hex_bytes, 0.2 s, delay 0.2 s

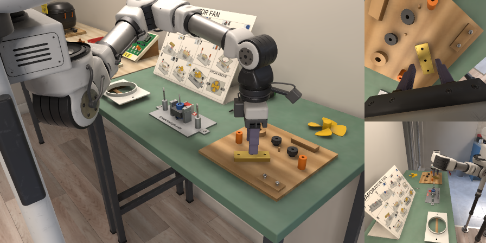R 144 438 671, 0 100 0, -9 0 -100, 47. Base. Camera 483, -3 48 88, 100 6 0

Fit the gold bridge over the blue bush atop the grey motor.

80280F875800800800939800800800
